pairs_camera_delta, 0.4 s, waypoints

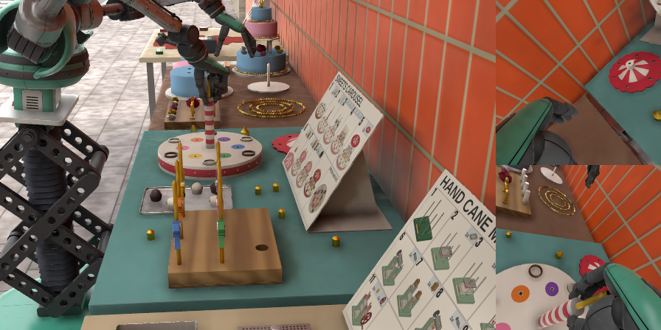R -108 -184 1628, 1 93 37, 62 -30 73, 15, tips 13 31 124, 25 62 125, 6 61 125, -10 41 57, -22 41 52. L -45 -371 1942, 0 93 37, -100 -4 8, 96, tips 15 12 123, 21 -106 124, 4 -106 125, -13 -107 122, -28 -104 102. Base. Camera 573, -1 -93 -37

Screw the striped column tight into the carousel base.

R: position x=+0 y=+0 z=+0 rotation rx=-0.2 ry=+13.4 rz=+5.4 grip=-15 thumb thumb_x=+8 thumb_y=+29 thumb_z=-12 index index_x=-3 index_y=-15 index_z=-5 middle middle_x=-1 middle_y=-12 middle_z=-6 ring ring_x=+0 ring_y=+1 ring_z=-1 little little_x=+0 little_y=+1 little_z=-1 | L: position x=+0 y=+0 z=+1 | base forward=+0 left=+0 turn_left=+0.0
